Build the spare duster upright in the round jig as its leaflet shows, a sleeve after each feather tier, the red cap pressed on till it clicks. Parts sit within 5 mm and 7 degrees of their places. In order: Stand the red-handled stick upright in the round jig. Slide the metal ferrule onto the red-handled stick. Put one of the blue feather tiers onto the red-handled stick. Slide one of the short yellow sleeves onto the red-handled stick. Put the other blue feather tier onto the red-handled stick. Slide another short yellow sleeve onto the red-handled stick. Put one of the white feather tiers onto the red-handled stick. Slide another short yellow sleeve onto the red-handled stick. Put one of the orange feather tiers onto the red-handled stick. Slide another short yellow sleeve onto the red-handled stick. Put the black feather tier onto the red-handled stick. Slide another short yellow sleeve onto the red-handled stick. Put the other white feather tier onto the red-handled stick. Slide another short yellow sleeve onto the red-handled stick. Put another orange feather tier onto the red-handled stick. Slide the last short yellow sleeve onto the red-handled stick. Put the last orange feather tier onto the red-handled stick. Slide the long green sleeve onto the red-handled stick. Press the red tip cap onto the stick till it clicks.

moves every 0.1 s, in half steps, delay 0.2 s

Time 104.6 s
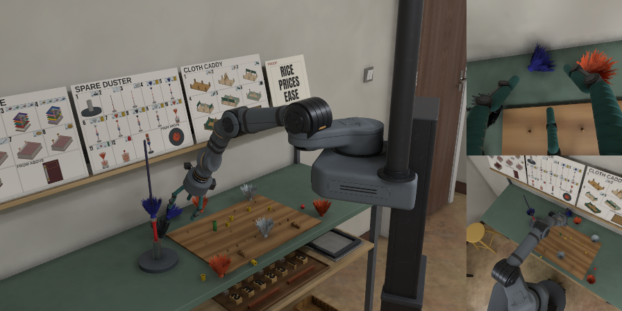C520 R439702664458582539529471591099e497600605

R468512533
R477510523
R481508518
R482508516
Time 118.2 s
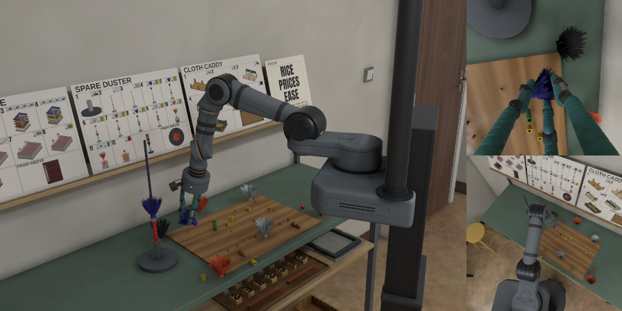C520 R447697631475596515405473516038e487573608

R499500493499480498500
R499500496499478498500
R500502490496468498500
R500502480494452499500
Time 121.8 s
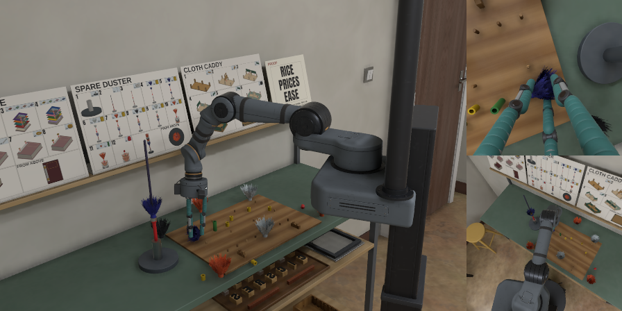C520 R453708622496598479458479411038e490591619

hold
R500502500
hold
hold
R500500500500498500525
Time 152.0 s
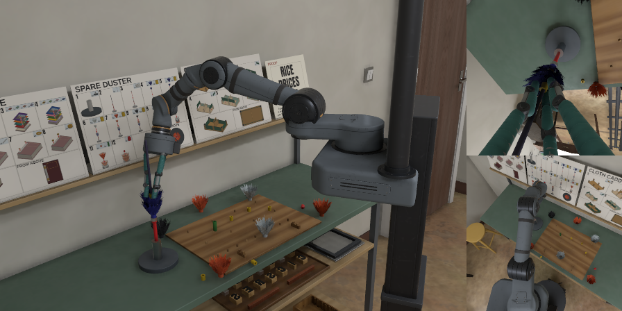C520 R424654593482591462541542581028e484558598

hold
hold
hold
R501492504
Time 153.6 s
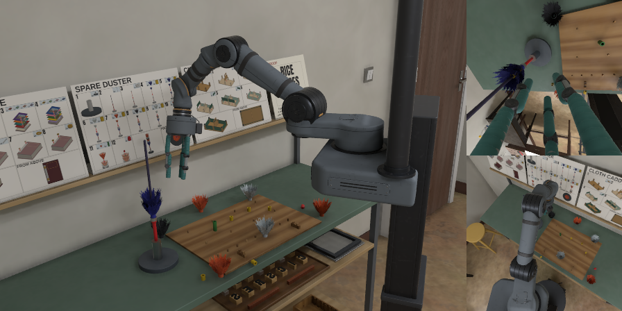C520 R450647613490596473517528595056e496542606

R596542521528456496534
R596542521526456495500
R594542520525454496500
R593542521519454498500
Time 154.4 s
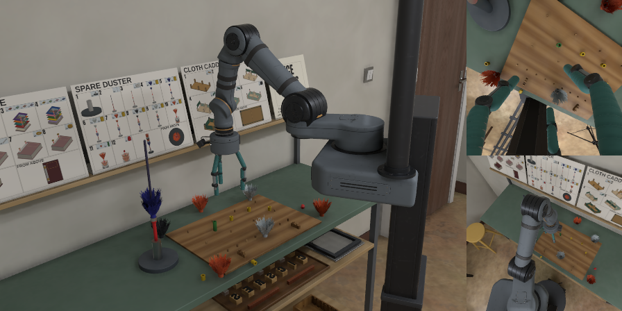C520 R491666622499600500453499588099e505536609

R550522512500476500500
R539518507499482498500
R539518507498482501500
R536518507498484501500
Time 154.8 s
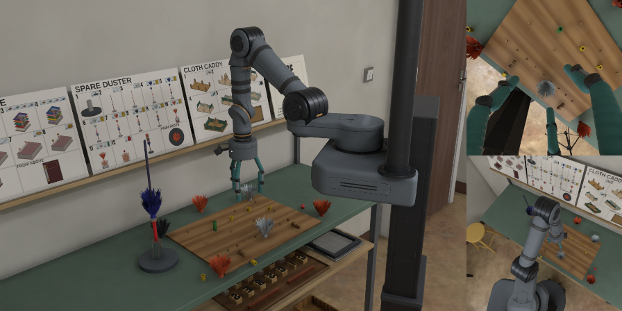C520 R503671625500600500435499576099e508539618

R531514506498486504500
R524510504498488504500e567526424
R522510503497490505500e572528407
R527512505498488507500e583532399
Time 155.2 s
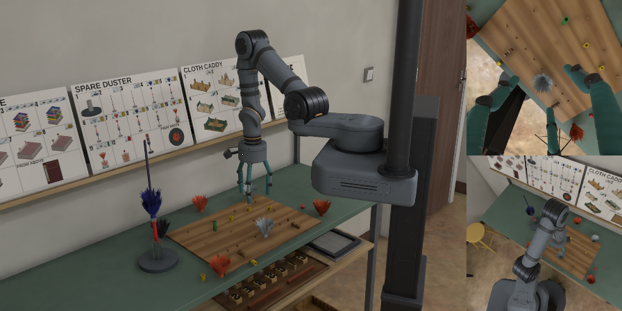C520 R509674626497600499428498570099e512541625

R536518507496482508500e598540398
R547522508494478512500e592530471
R570526511494476512500e603532492
R592536514492470519500e627542535
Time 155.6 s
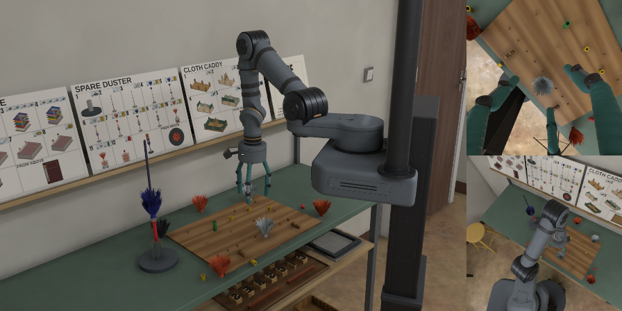C520 R507675626493600497426497567099e514543623

R600550513488466530500
R572548507486472534500
R535538506491482527500e587554582
R511526501494488515500e545540577
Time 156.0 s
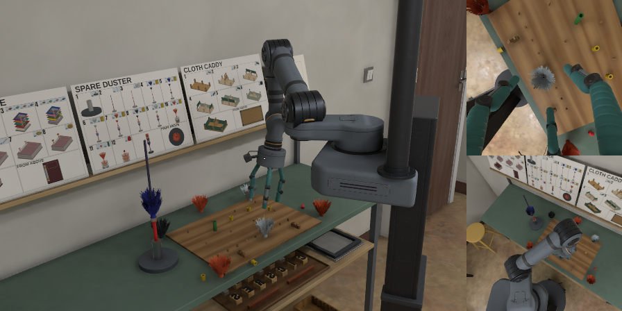C520 R523683628477596487416487552099e539554635

R505518496496494508500
R504508499e511510489
Re503528304
R500498497e496524317
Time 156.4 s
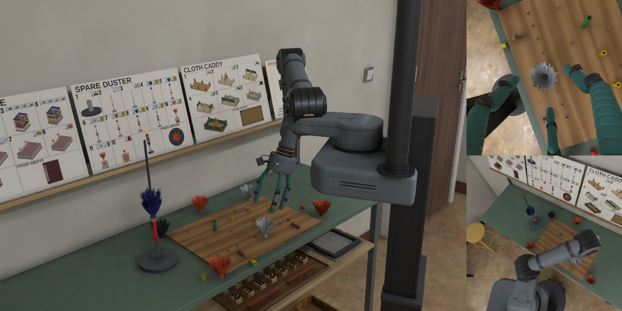C520 R524688629470594483414481548099e546560644

Re496524327
Re498526329
Re498526329
Re498526329
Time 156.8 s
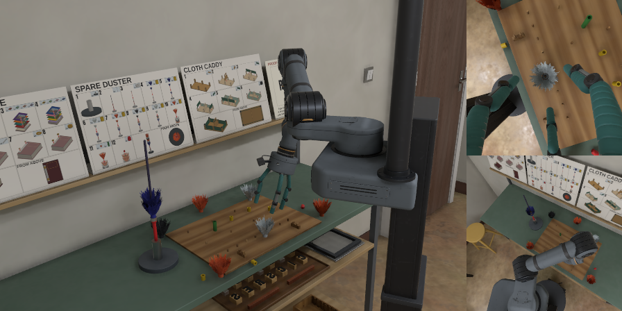C520 R524688628470594483414481548099e546560643

hold
hold
R497508500
R493518498
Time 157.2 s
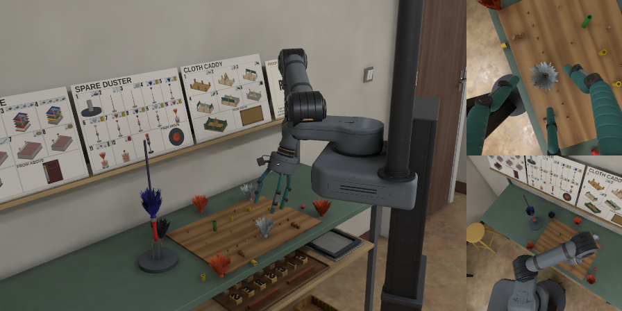C520 R524688628470594483414481548099e546560643

R487534493
R483548491
R481552489
R484548490
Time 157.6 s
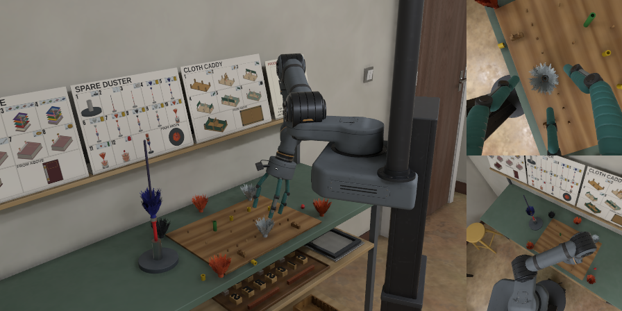C520 R522695627470594483414481548099e544567643

R489534493
R493520498
R497510500
hold
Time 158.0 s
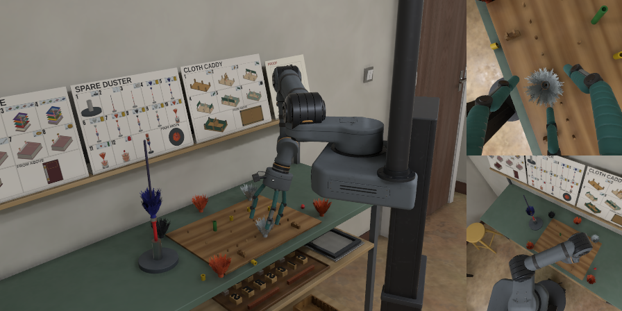C520 R519703625470594483414481548099e541575642

R500500500
R500498500500500500460
R500500500500500500460
R500500500500500500460
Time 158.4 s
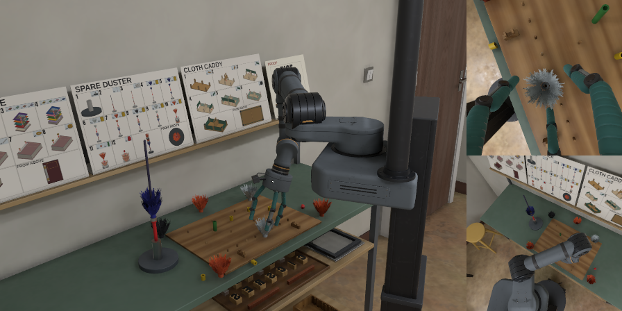C520 R519703625470594483414481548098e541575641

R500500500500500500460
R500500500500500500460
R500500500500500500464
hold
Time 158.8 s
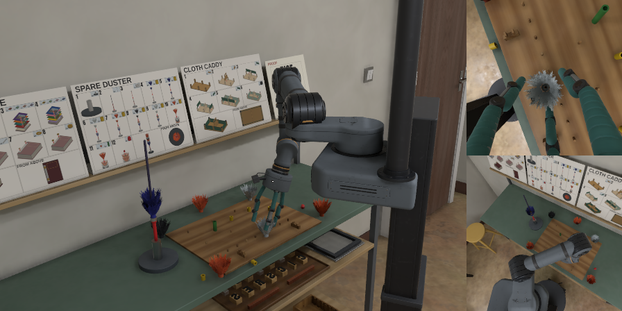C520 R519703625470594483414481548067e541575641

hold
hold
hold
hold
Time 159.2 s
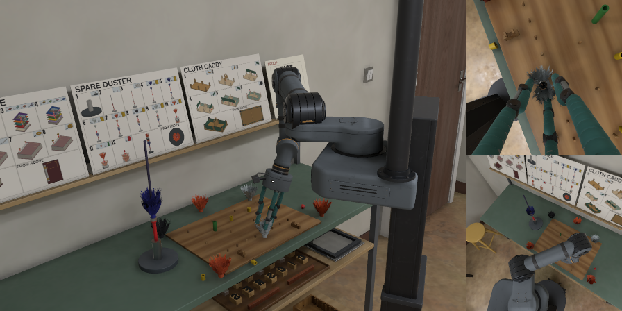C520 R519703625470594483414481548042e541575641

R500500500500500500497
R500500500500500500497
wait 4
R500492500
R500482500
R500460500
R500440503502500499500
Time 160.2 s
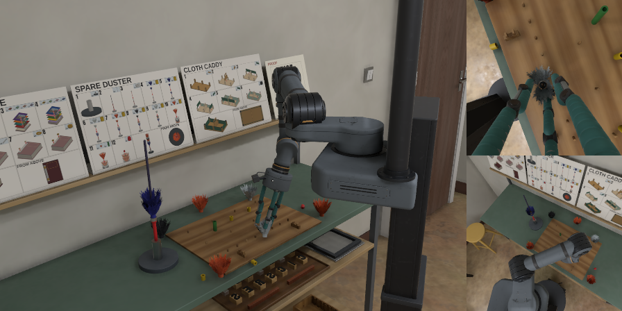C520 R519701625470594483414481548042e541573641

R501432514503502495500
R501432527504504489500
R497440545509508483500
R491452563514512479500
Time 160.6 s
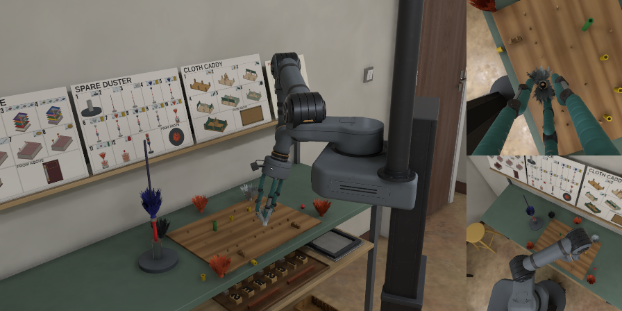C520 R519687628474595486414483549042e538558639

R479458573519518475500
R467456577523524474500
R450446570524528479500
R442438559524528486500
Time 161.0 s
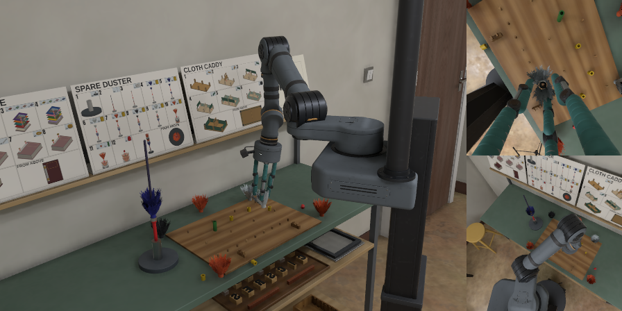C520 R515677643490599502419491558042e526546632

R435432544524528491500
R430426527520528497500
R426424510517526499500
R424426501514524502500
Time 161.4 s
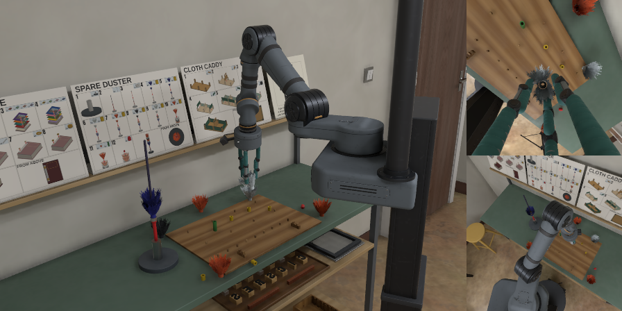C520 R502662652499598519433486573042e516535621

R426426490512524503500
R427426481512524506500
R431428473509524508500
R431428468507522509500
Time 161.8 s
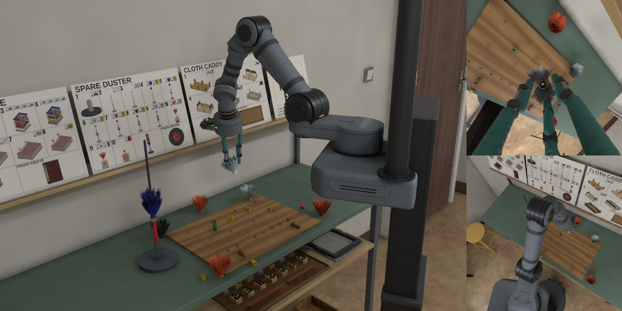C520 R486646651502596528448477582042e512529607

R433428461506522511500
R437432455505522509500
R438432450503520510500
R440434446501520512500e502486460
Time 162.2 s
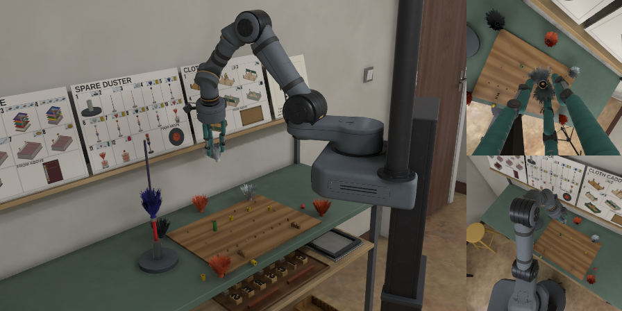C520 R472631642500595532465470589042e511524594

R444434442499520511500e503488462
R450436440497520512500
R451436434497518512500
R452438429496518511500
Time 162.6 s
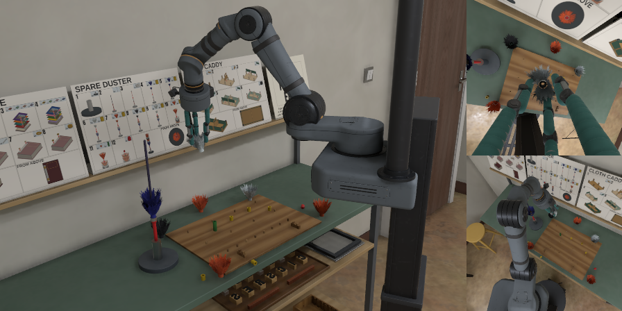C520 R460616629496595532482468593042e512521585

R456438425494518512500
R462442426491516512500
R466442425491516512500
R465444423490516510500
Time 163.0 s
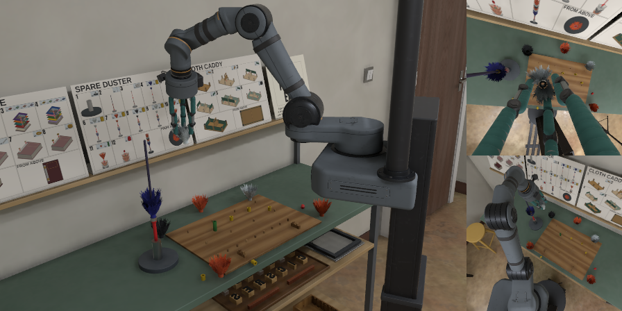C520 R450602613491595528497471596042e512520576

R462452426492514509500
R458462434493510508500
R451472442494508505500
R449484451495506504500
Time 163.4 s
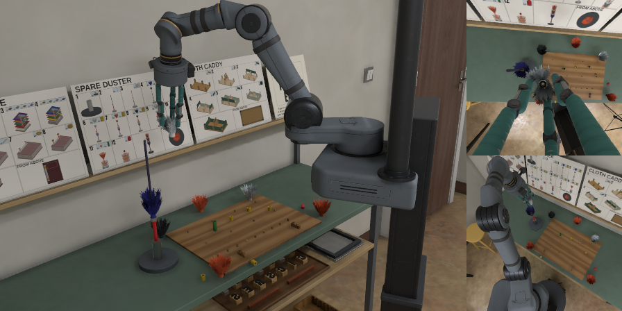C520 R442591597487596524509477597042e510521570

R450494466
R456500476498500501500
R469502486
R481502495
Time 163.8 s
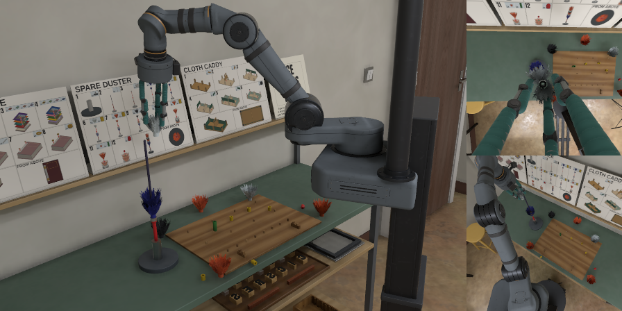C520 R432589589486597522512480597042e500527567

R492500499
hold
hold
R498500501
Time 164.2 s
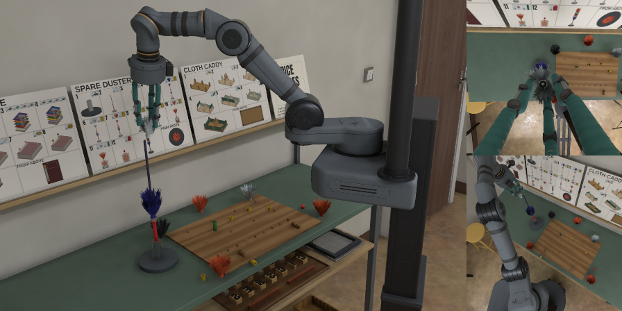C520 R430589588486597521512480597042e498529566

R494500505
R492500509
R492502509
R492502506
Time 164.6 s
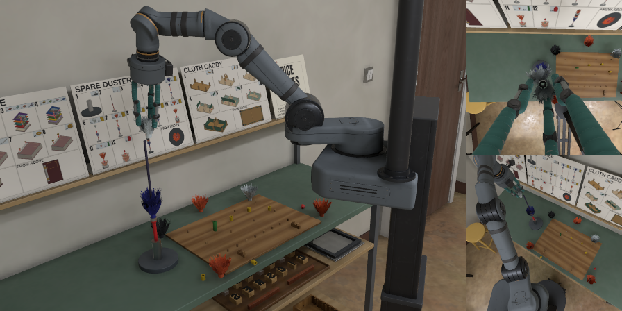C520 R429589588486597521512480597042e496530567

R492500506
R492500506
R491502507
R491500507
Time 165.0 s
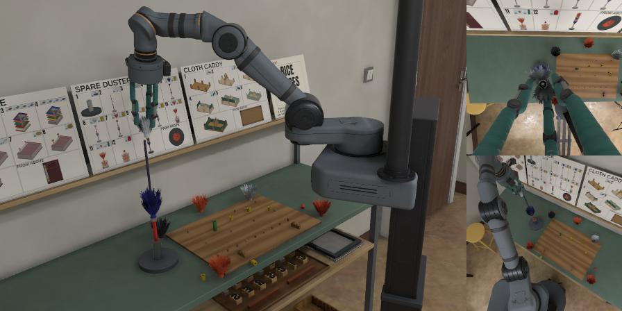C520 R427590590486597521512480597042e494532568

R492502506
R492500506
R491500507
R492504506
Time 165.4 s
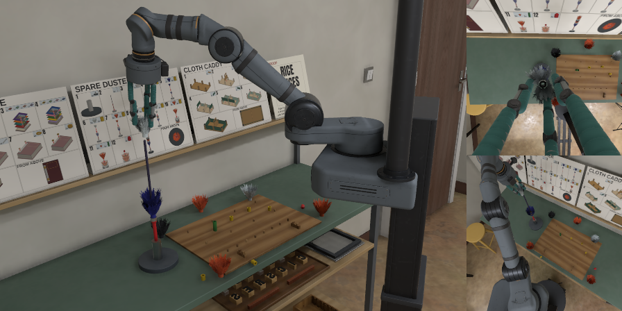C520 R425590591486597521512480597042e492535569

R497508502
R501510502
R500508500
R500508500
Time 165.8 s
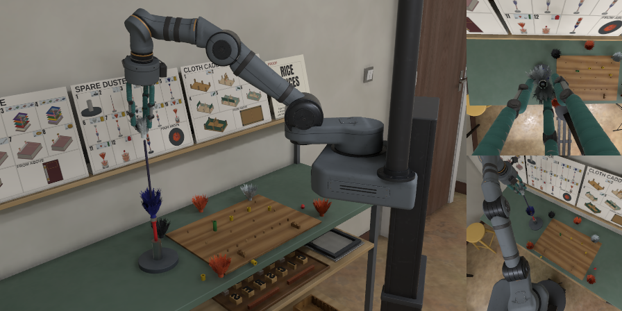C520 R424591592486597521511480597042e491536569

R500506500
R500504500
R499504498
R500504500
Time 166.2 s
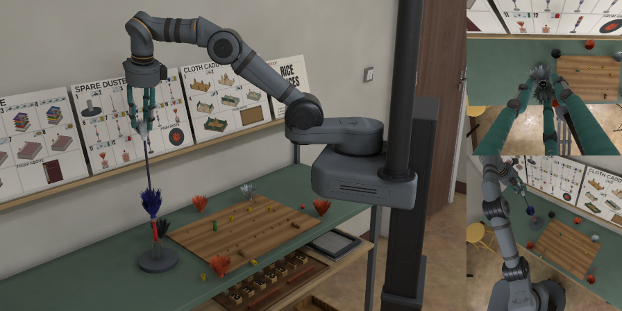C520 R424593592486597521512480597042e492535569

R500504500
R500506500
R500508500
R500508500
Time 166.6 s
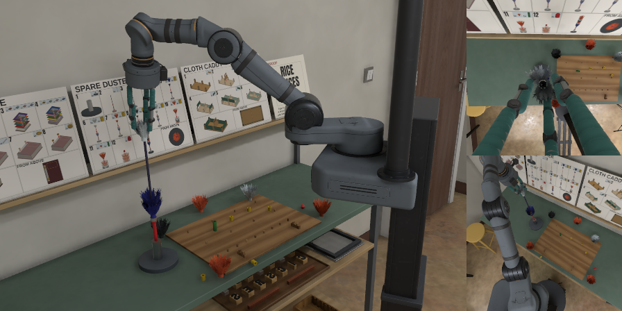C520 R424594592486597521512480597042e492535569

R500508500
R500508500
R500508500
R500506500
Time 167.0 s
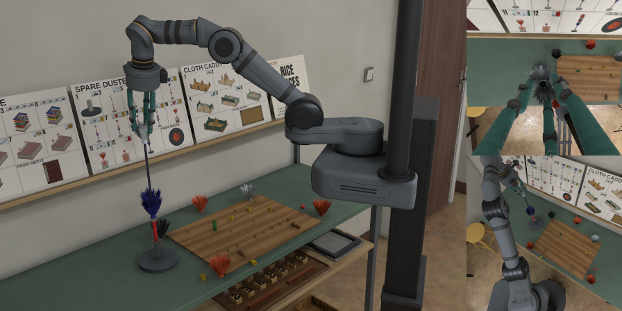C520 R424596592486597521512480597042e492534569

hold
hold
R500504500
R500512500499500498500
R498522501495502497500
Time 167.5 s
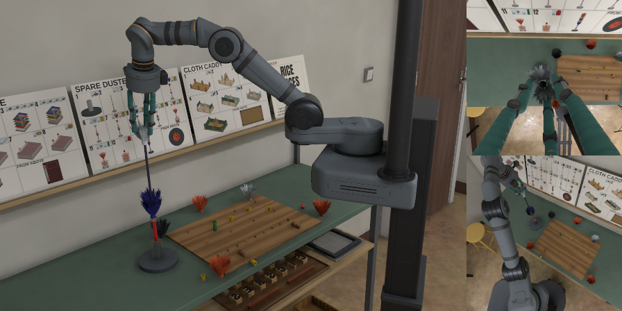C520 R424596592486597521512480597042e492534569

R497532502491502495515
R497542502482506496500
R500548503472510499500
R501548504466512502500
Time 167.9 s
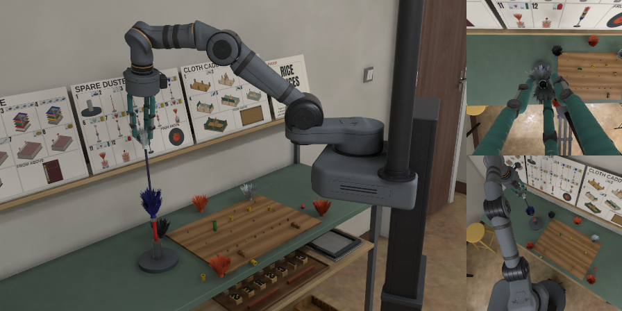C520 R424602592489598516512485598043e489538572

R501546502466512502500
R501548502466512502500
R500550500466512502500
R500548500467514503500
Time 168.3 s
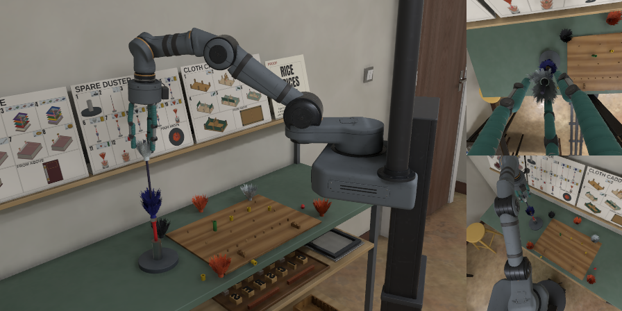C520 R424612593489599494521508597057e488542583

R500548503467514503500
R500548503467512503500
R500552503471510502500
R500558500481508502500
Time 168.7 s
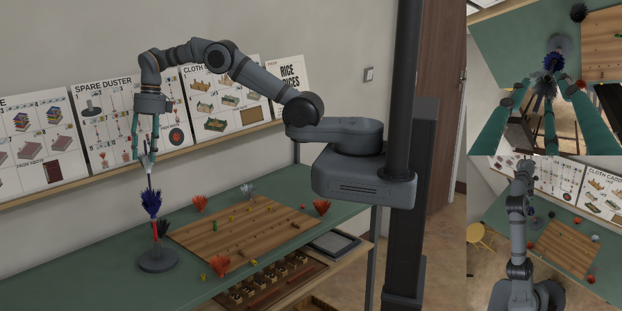C520 R424623593487595471530532590057e488548593

R500564500488504501500
R500558497
R500550500
R500534500
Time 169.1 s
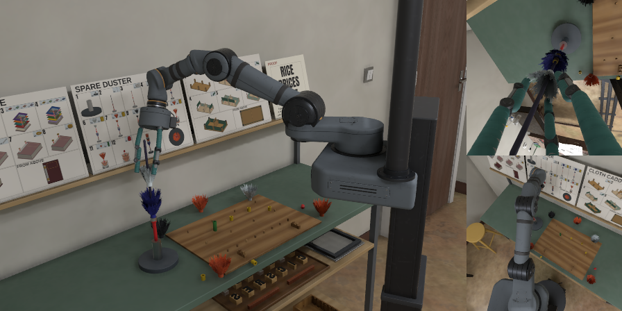C520 R424636593484590459533544584057e486555598

R501522502501502502525
hold
hold
hold
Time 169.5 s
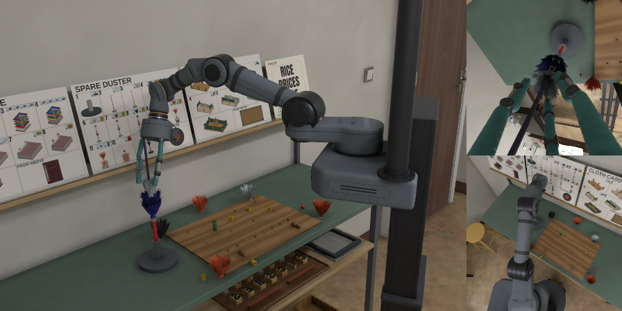C520 R424643593484590459534544583058e486556598

hold
hold
hold
hold
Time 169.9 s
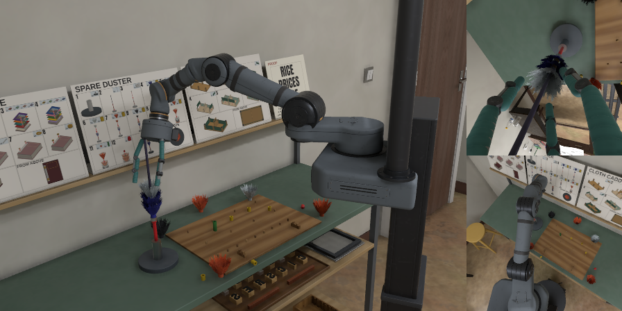C520 R424643593483590459534544583082e486556598

hold
hold
hold
hold
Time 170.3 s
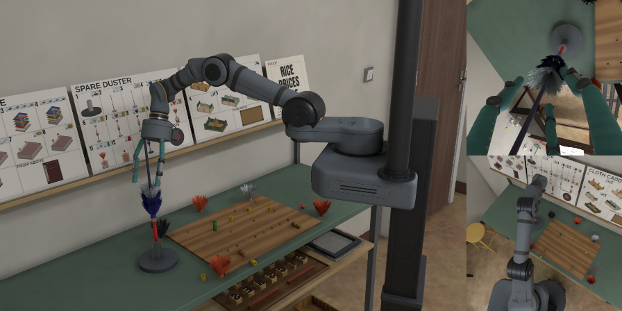C520 R424643593483590459534544583082e486556598

hold
hold
hold
R501492504
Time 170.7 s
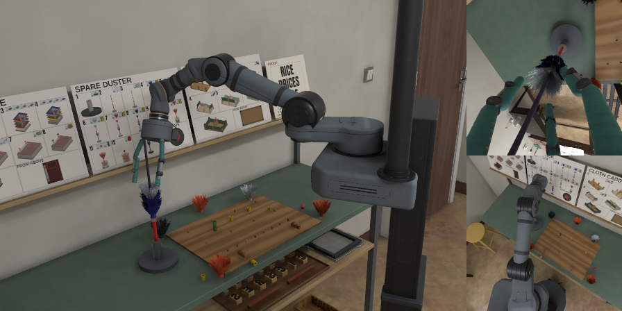C520 R424643593483590459534544583082e486556598

R503480510
R507462522
R513448533
R522450551
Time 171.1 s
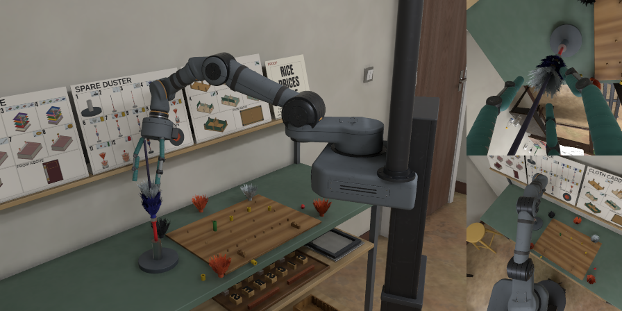C520 R425640594483590460534544583082e487554599

R531464565502498499460
R543488573502498499460
R553512573504500499460
R562534569509500498460
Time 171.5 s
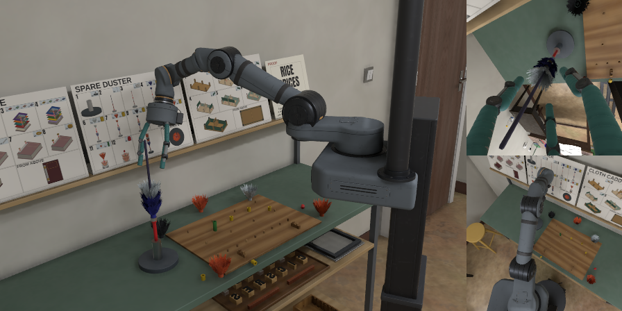C520 R430630606483590461533543584080e492551607

R568546561512500499462
R573554557513500500500
R573556557514500499500
R573556557514500499500
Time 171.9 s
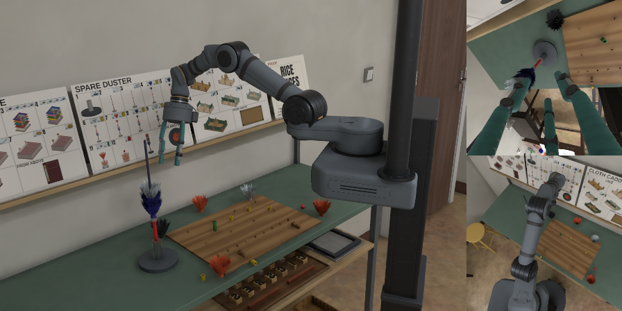C520 R444638621484593466533537587048e499547612

R571554558514500499500
R574554559514500499500
R573554557514500499500e526502533
R573554557516500498500e524504537
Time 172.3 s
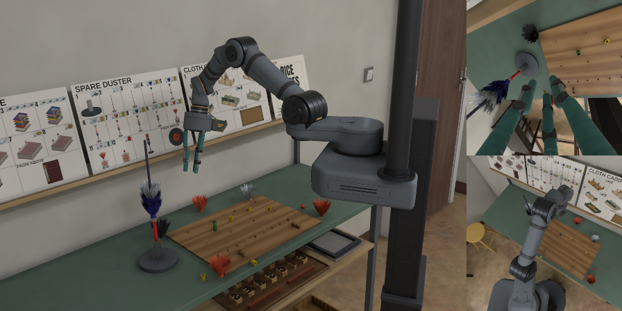C520 R459650634483596476533529590032e505545617

R573554560516500498500e526508533
R571554558514500499500
R570556554513500497500
R565560550512500499500
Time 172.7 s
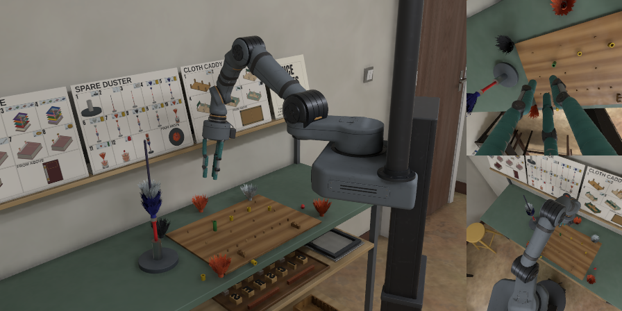C520 R475662646484598486533519592032e511547625

R554564546512500499500
R541572536510500500500
R527576527507500499500
R514574517507500499500
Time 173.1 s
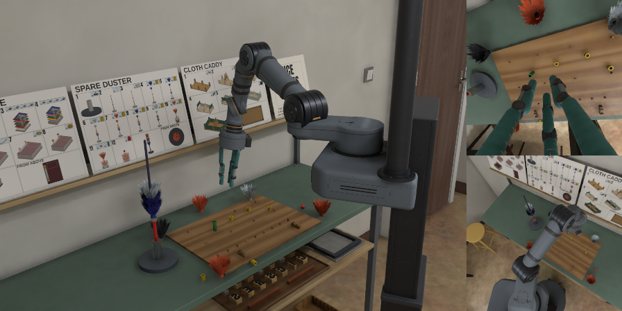C520 R488676657484599494533511594032e515556634

R502562509
R498544501
R496528498
R497514500
